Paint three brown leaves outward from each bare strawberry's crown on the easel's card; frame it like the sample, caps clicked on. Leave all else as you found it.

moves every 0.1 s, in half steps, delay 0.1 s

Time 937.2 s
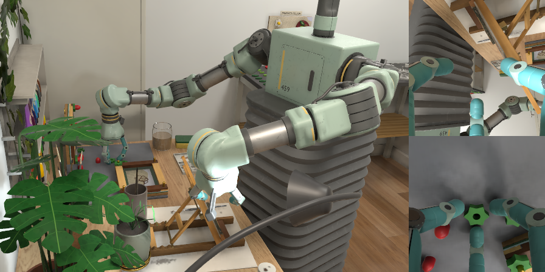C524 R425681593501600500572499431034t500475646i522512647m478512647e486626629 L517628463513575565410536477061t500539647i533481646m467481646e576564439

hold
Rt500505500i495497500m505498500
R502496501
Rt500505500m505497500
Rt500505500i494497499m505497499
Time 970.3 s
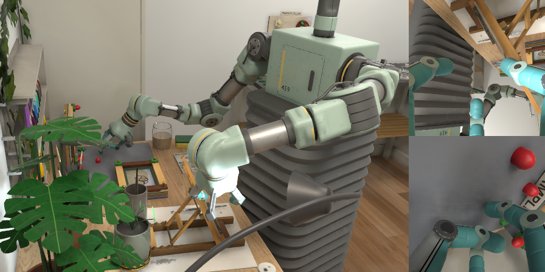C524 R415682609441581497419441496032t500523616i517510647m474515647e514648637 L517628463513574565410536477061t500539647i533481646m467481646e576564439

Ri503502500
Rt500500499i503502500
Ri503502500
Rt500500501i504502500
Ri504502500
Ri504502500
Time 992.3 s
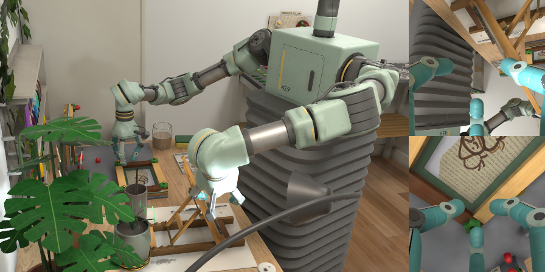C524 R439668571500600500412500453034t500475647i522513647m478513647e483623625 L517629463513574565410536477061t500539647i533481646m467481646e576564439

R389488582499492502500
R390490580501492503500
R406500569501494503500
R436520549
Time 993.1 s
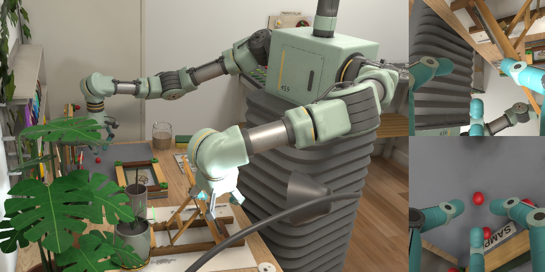C524 R413671591500600500414500449034t500475647i522513647m478513647e477616620 L517629463513575565410536477061t500539647i533481646m467481646e576564439

hold
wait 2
R504496499
R507496498
hold
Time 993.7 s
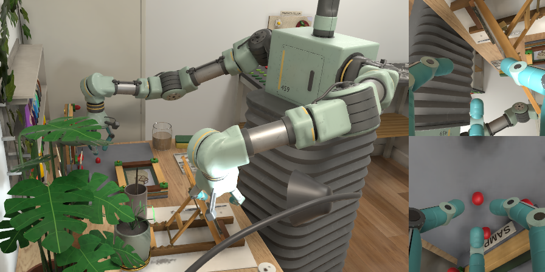C524 R413671591500600500414500449034t500475647i522513647m478513647e477616620 L517628463513575565410536477061t500539647i533481646m467481646e576564439

hold
hold
R500512500t500502500i498499500m502499500
R498528499t500503499i496498499m504497499
R501538498t500502500i498499500m502499500
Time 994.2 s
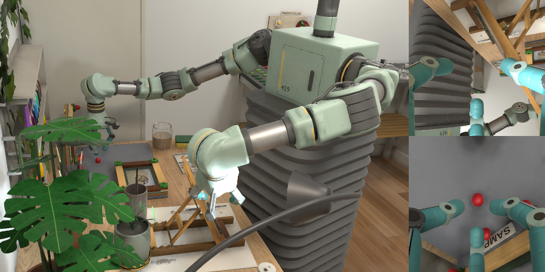C524 R413671591500600500414500449034t500475647i522512647m479513647e477616620 L517628463513575565410536477061t500539647i533481646m467481646e576564439

R503532499t500503499i496498499m504498499
R504528499t500499500i501500500m499500500
R504524501t500500501i501500500m499500500
R504516499t500499501
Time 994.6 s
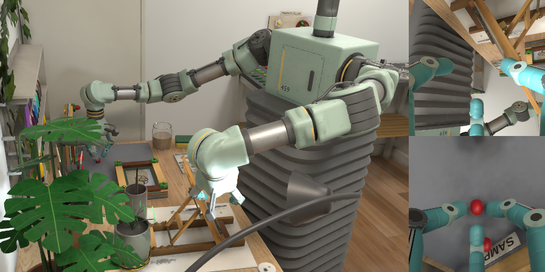C524 R412678590500600500414500449027t500478646i518511646m482511646e478618618 L517629463513574565410536477061t500539647i533481646m467481646e576564439

R504506501
hold
hold
hold
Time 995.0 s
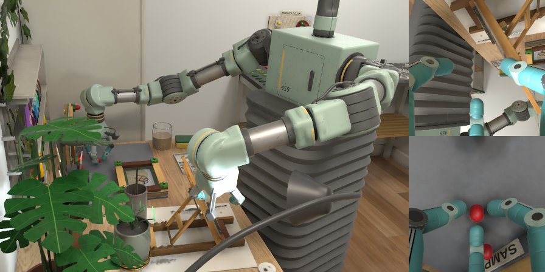C524 R412681590500600500414500449029t500477647i520511646m480511646e478618617 L517628463513575565410536477061t500539647i533481646m467481646e576564439

hold
Rt500505500i497499501m503499501
Rm503498501
Rt500506500i496498500m504498500
Rt500506500i495497500m505497500
Rt500505500i495497500m505497500
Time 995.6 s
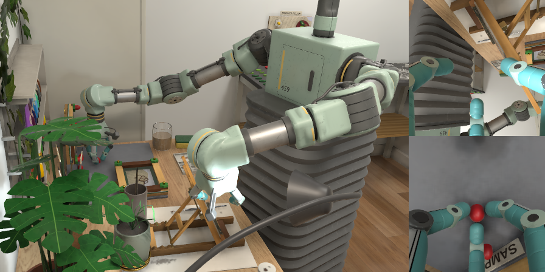C524 R412681590500600500414500449021t500483647i517510647m484509647e478618617 L517628463513575565410536477061t500539647i533481646m467481646e576564439

Rt500506500i495497500m505497500
Rt500502499i498499499m502499499
Rt500511494i486492492m514492492
Rt500520488i475485482m525486482
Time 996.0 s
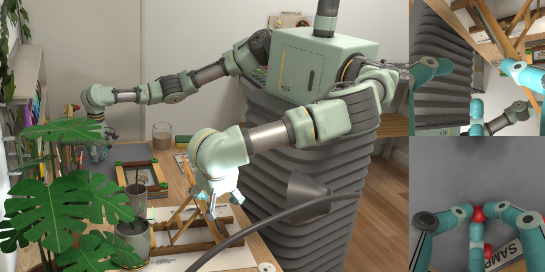C524 R412681590500600500414500449015t500487647i514508647m486508647e478618617 L517628463513575565410536477061t500539647i533481646m467481646e576564439

Rt500526483i468481474m532482474
Rt500524484i469482475
hold
Rm530483476
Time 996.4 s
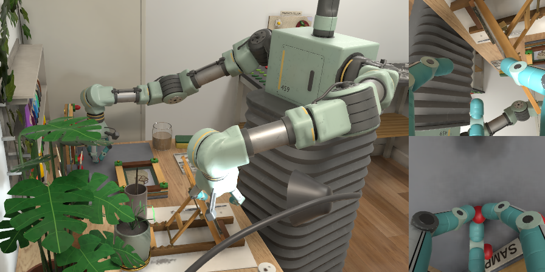C524 R412681590500600500414500449011t500489645i513508646m488507646e478618617 L517628463513574565410536477061t500539647i533481646m467481646e576564439

R506500500t500519487
R504500501t500513492
R504492501t500513492i470486477
R504478501
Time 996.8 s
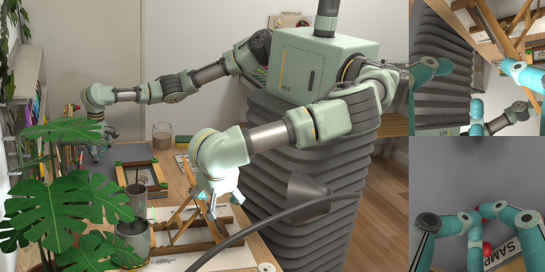C524 R412680590500600500414499449003t500497640i512504645m488504646e478618617 L517628463513574565410536477061t500539647i533481646m467481646e576564439

R506454500
R514434494
R540436475
R569454455
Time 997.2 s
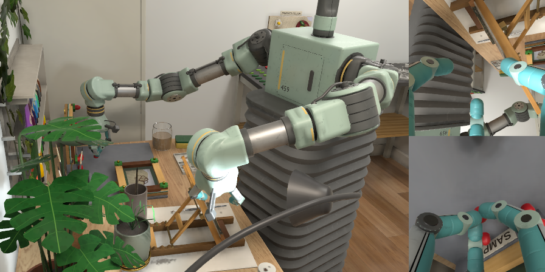C524 R413672590500600500414500449003t500498641i512504646m488505646e478617619 L517628463513574565410536477061t500539647i533481646m467481646e576564439

R594474436
R607486428
R613490423
R615492424e515520500
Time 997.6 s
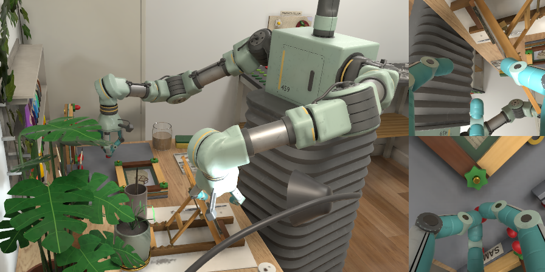C524 R429668579499600500414499449003t500498641i512504646m488505646e481621624 L517628463513574565410536477061t500539647i533481646m467481646e576564439

R616490422e509516492
R614490421e504512482
R614490421e499508477
R613490423e496504467
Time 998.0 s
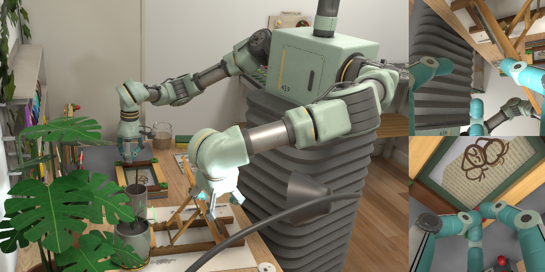C524 R448667565499600500414499448003t500498641i512504646m488505646e483624625 L517629463513574565410536477061t500539647i533481646m467481646e576564439

R613490423e495504458
R611492424e493502451
R606496427e494506446
R595498434e497506444
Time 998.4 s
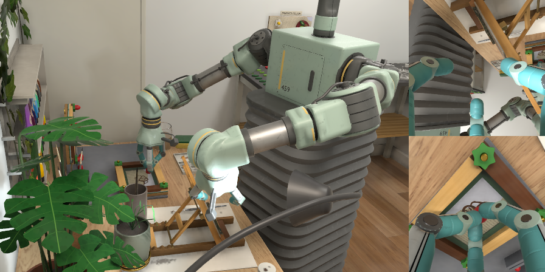C524 R467666552499600500414499449003t500498641i512504646m488505646e482624620 L517628463513574565410536477061t500539647i533481646m467481646e576564439

R564500458
R531498481
hold
hold
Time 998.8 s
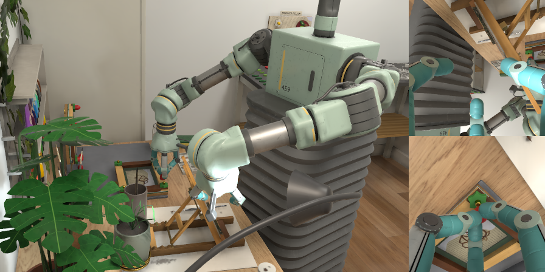C524 R478666545499600500414499449003t500498641i512504646m488505646e482625613 L517629463513574565410536477061t500539647i533481646m467481646e576564439

hold
hold
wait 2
R499498502
hold
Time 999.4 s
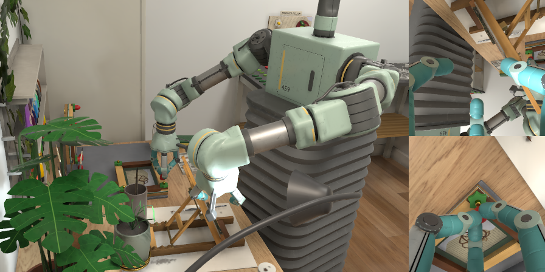C524 R478666545500600500414500449003t500498641i512504646m488505646e482625613 L517629463513574565410536477061t500539647i533481646m467481646e576564439

hold
hold
R481498515
R457498528
R437498540e504502527
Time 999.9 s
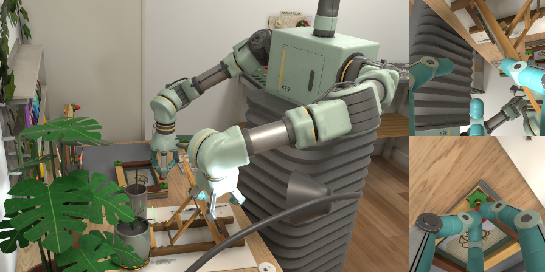C524 R477666545500600500414500448003t500498641i512504646m488505646e482625613 L517628463513574565410536477061t500539647i533481646m467481646e576564439

R437498540
R447506533
R464516522
R481530513
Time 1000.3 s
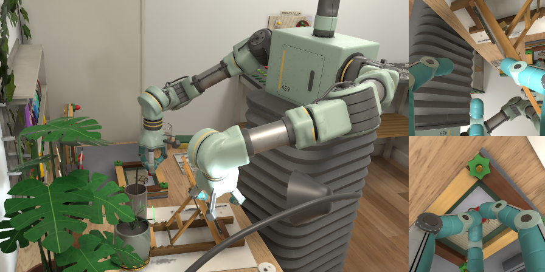C524 R466667552500600500414500449003t500498641i512504646m488505646e482625618 L517628463513574565410536477061t500539647i533481646m467481646e576564439

R494534504
R501532503
R502524501e518526489
R502516501
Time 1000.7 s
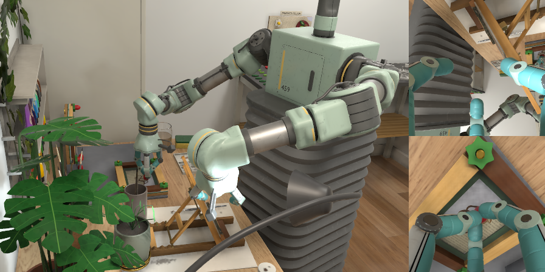C524 R463672553500600500414500449003t500498641i512504646m488505646e485628619 L517628463513574565410536477061t500539647i533481646m467481646e576564439

R502512501
R502506501
hold
hold
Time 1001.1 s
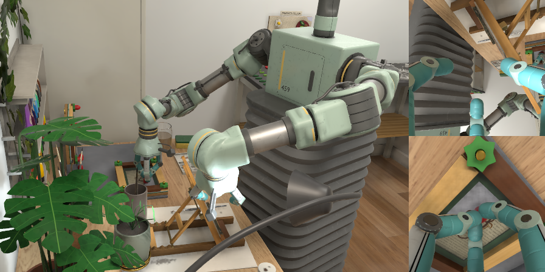C524 R463675553500600500414500449003t500498641i512504646m488505646e487631618 L517628463513574565410536477061t500539647i533481646m467481646e576564439

hold
Ri471486477
Rt500506496i478490485m522490484
Rt500491502i494499495m507499495
R502498501t500481505i506506500m494506500
Rt500480506i508508501m493508501
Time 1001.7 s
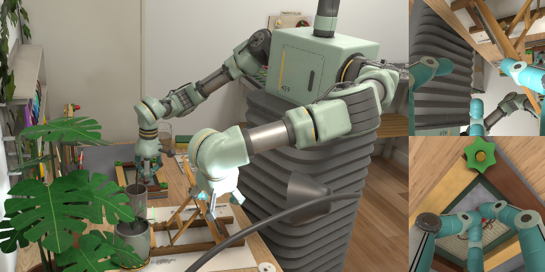C524 R463676553500600500414500449004t500496641i512503645m487504646e487631618 L517628463513574565410536477061t500539647i533481646m467481646e576564439

Rt500486504i509509503m492508502
Rt500495502i504504502m495503502
Rm498501501
Rt500501500m500499500
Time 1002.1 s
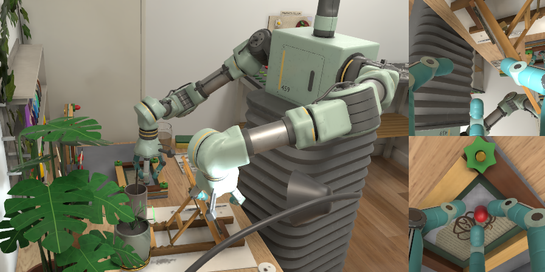C524 R463676553500600500414500449031t500476647i520512647m480512647e487631618 L517628463513574565410536477061t500539647i533481646m467481646e576564439

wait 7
R498498499
R495502496
R493506496
R497508497
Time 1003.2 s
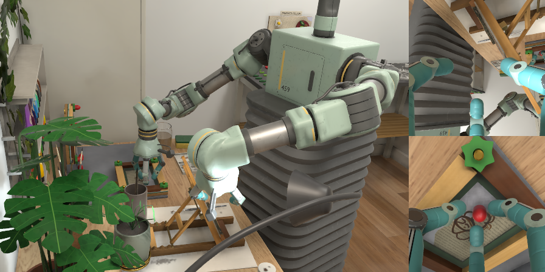C524 R463676553500600500414500449030t500477647i520512647m480511647e487632618 L517628463513574565410536477061t500539647i533481646m467481646e576564439

hold
hold
hold
Rt500504500i496497500m504498500
Rt500505500i495497500m505498500
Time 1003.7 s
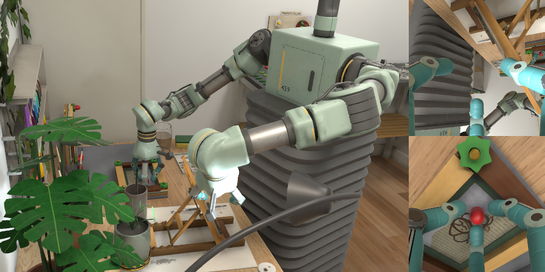C524 R462677552500600500414500449030t500477647i520512647m480511647e488632617 L517628463513574565410536477061t500539647i533481646m467481646e576564439

Rt500505500i495497500m505498500
Rt500505500i495497500m505497500
Rt500505500i495497500m505497500
Rt500505500i495497500m505497500
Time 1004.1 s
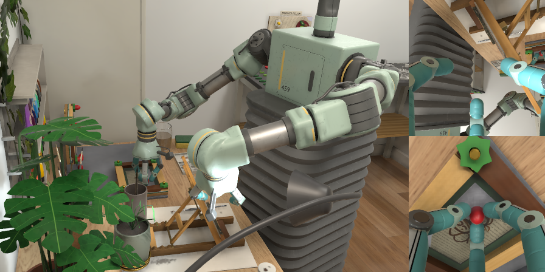C524 R462677552500600500414500449017t500484647i514508647m486508647e488632617 L517628463513574565410536477061t500539647i533481646m467481646e576564439

Rt500505498i493496497m506496497
Rt500514492i481489487m518489488
Rt500523485i471483476m529483477
Rt500525483i469482473m531482474
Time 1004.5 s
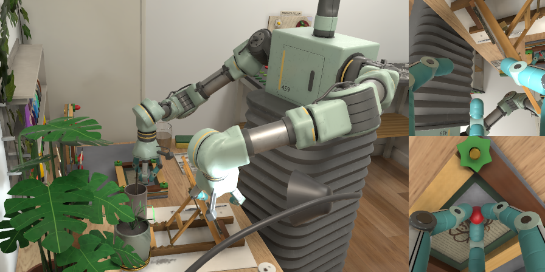C524 R462677552500600500414500449012t500486646i512507647m488507647e488632617 L517628463513574565410536477061t500539647i533481646m467481646e576564439

Rt500525484i470482475m530483475
Rt500524485
hold
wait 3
R502486501
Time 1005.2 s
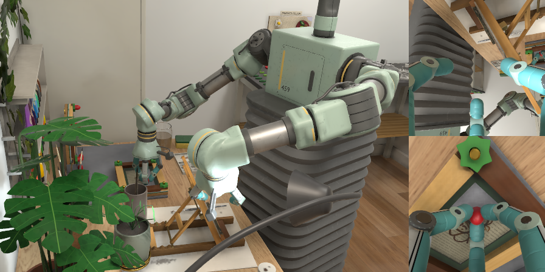C524 R462677552500600500414500449011t500486646i511507646m488507646e488632617 L517628463513574565410536477061t500539647i533481646m467481646e576564439

R501472503
R501456503
R504448501
R514452494
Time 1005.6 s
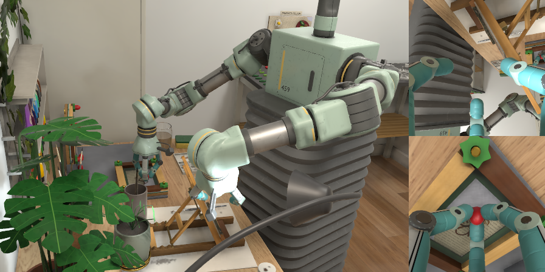C524 R462673553500600500414500449011t500486646i511507646m488507646e486630617 L517628463513574565410536477061t500539647i533481646m467481646e576564439

R527462488e485480489
R547478477e493494481
R562486470e497502476
R572494466e498504472
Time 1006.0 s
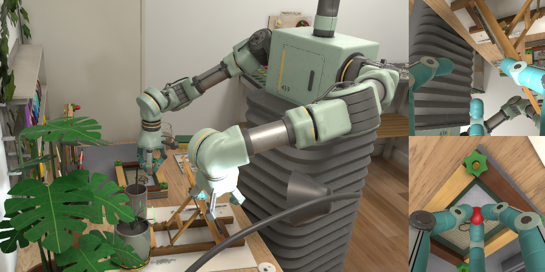C524 R467667550499600500414499449011t500486646i511507646m488507646e483625617 L517628463513574565410536477061t500539647i533481646m467481646e576564439

R569496468e499504470
R549498478
hold
hold
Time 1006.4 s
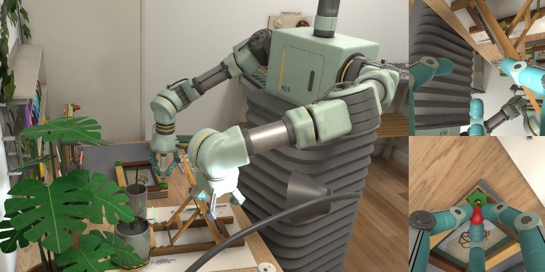C524 R478667545499600500414499449011t500486646i511507646m488507646e482626613 L517628463513574565410536477061t500539647i533481646m467481646e576564439

hold
R499504502
R500510500
R500514500
R500514500
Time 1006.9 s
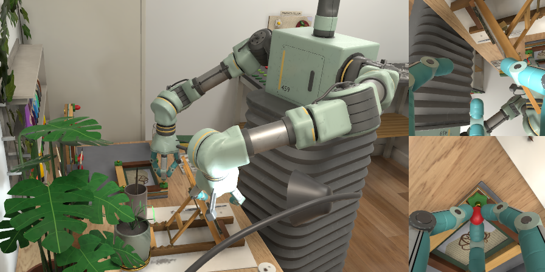C524 R478668545500600500414500449011t500486646i511507646m488507646e483627613 L517628463513574565410536477061t500539647i533481646m467481646e576564439

R500514500
R500514500
R502512501i471481475
R502512501
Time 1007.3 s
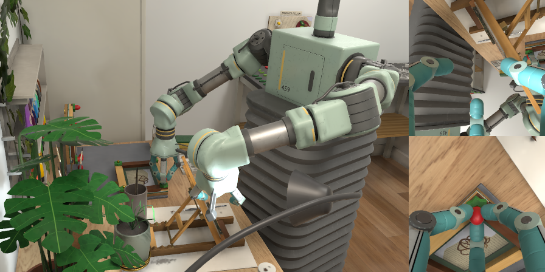C524 R477671544500600500414500449011t500486646i511507646m488507646e485629612 L517628463513574565410536477061t500539647i533481646m467481646e576564439

R502512501
R502512501
R501514503
R501518503
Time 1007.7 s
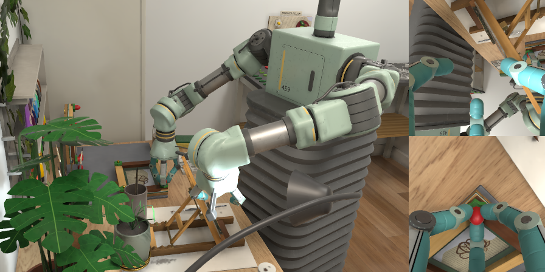C524 R477673544499600500414499449011t500486646i511506646m488507646e486630612 L518628463513575565410536477061t500539647i533481646m467481646e576564439

hold
Ri470483476
R503508503
R503500503
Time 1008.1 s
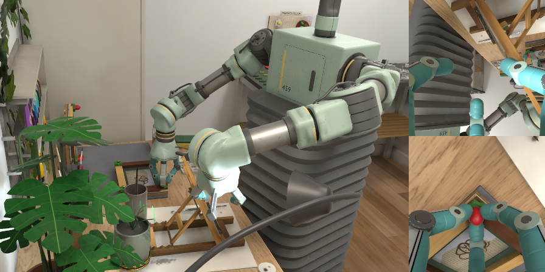C524 R477673544499600499414499449011t500486646i511506646m488506645e486631612 L518628463513575565409536477061t500539647i533481646m467481646e576564440

R503492503e499500496
R503486503
R503486503
hold
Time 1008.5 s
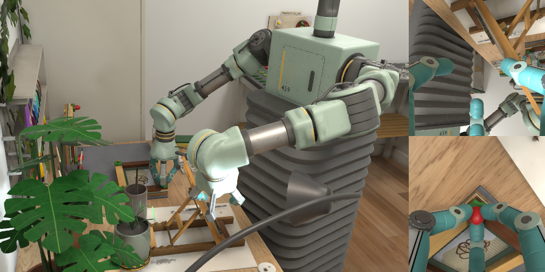C524 R477673544500600500414500449011t500486646i511506646m489507645e486630612 L517629463513574565410536477061t500539647i533481646m467481646e576564439

hold
R502494501
hold
Rt500519490i476486483m523486484
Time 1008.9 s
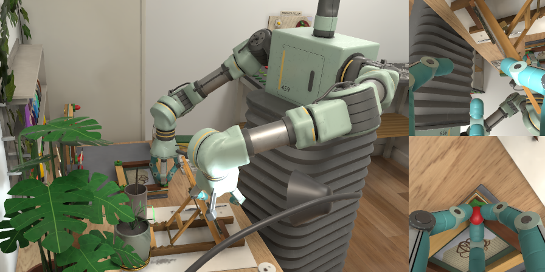C524 R477672545500600500414500449011t500486646i511506646m488507646e485630613 L517628463513574565410536477061t500539647i533481646m467481646e576564439

R502498501t500507497i491495496m509495496
R502500501t500499500i501500500m499500500
Rt500498500i502501500m499501500
Rt500497499i502501499m498502499
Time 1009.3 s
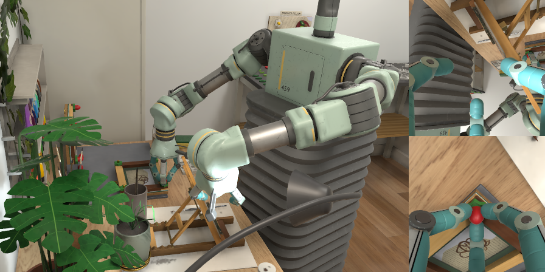C524 R477672544500600500414500449014t500485647i513507647m487507647e486630612 L517628463513574565410536477061t500539647i533481646m467481646e576564439

R502498501t500497499i503502499m497502499
Rt500492500i508505500m493504500
hold
R501494503m495503501
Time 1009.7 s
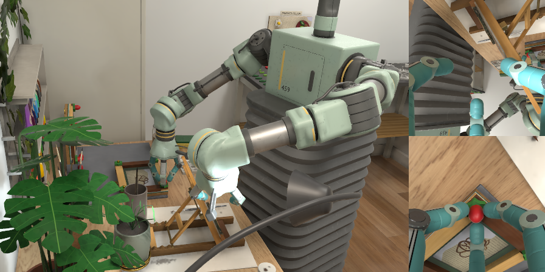C524 R477672544500600500414500449023t500480646i517509646m484510646e486630612 L517628463513574565410536477061t500539647i533481646m467481646e576564439

R501478503
R498460506499500502500
R474456523499502504500
R448466544498506508500m499500500e490480537
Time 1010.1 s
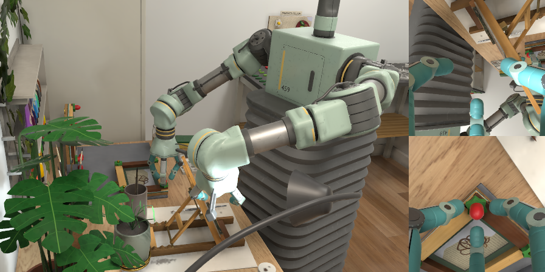C524 R477669544499600500414499449034t500475646i522513647m479512647e484628613 L517629463513574565410536477061t500539647i533481646m467481646e576564439

R420482567495510509500e506498554
R408494577494510511500e516508560
R400500583494512513500e519510559
R398502583496510513500e519510550
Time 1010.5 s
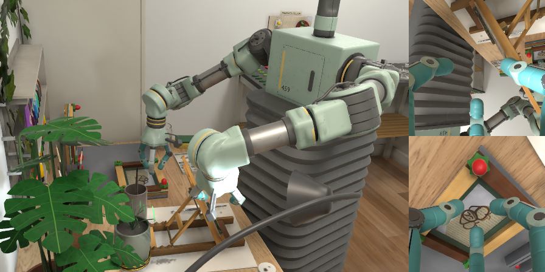C524 R465665554495600498412494453034t500475646i522513647m478512647e483625621 L517629463513574565410536477061t500539647i533481646m467481646e576564439

R398502583496512513500e519508544
R398500581496510513500e517506537
R400500581494512513500e515504532
R400500581494510513500e511502525
